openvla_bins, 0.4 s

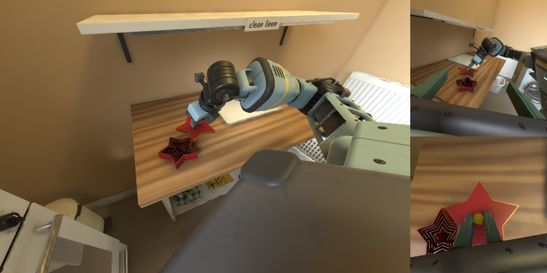R -32 -52 503, -35 35 87, 74 -46 49, 20. L -265 61 147, 67 -47 58, 74 52 -43, 110. Camera 391, 0 -72 -70

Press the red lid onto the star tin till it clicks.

90 169 91 128 118 116 0 128 128 128 128 128 128 255
